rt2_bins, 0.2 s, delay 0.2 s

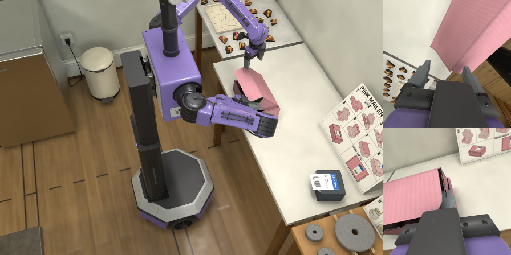R 442 -101 123, 92 -3 -38, -5 -100 -5, 2. L 485 91 231, 5 7 -100, -93 -36 -8, 80. Base. Camera -202 -1156 1626, 16 56 -82, 96 -29 -1

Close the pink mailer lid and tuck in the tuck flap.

0 128 128 128 128 128 128 255 123 115 116 123 142 111 37 128 128 128
